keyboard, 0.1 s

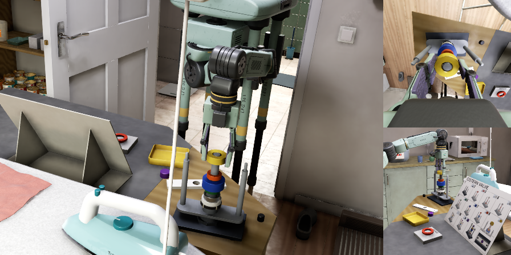R 108 549 999, 0 100 0, -98 0 21, 49. Camera 760, 3 43 90, 100 -8 0

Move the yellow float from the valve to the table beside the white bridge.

> r10 w5 x6
